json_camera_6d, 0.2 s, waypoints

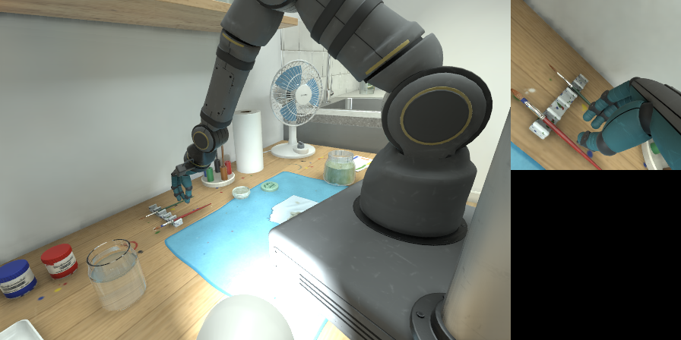R -194 75 642, -3 93 36, -77 -25 59, 13, tips 12 27 105, 20 52 105, 5 53 106. Base. Camera 1128, -6 -92 -39
{"arm": {"position": [-0.194, 0.075, 0.642], "rotation": [-0.639, 0.260, -0.723, -0.768, -0.250, 0.589], "gripper": 0.013, "thumb": [0.012, 0.027, 0.105], "index": [0.020, 0.052, 0.105], "middle": [0.005, 0.053, 0.106]}, "base": [0.000, 0.000, 0.000]}

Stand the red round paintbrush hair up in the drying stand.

{"arm": {"position": [-0.194, 0.076, 0.642], "rotation": [-0.640, 0.260, -0.723, -0.768, -0.251, 0.590], "gripper": 0.013, "thumb": [0.012, 0.027, 0.105], "index": [0.020, 0.052, 0.105], "middle": [0.005, 0.053, 0.106]}, "base": [0.000, 0.000, 0.000]}
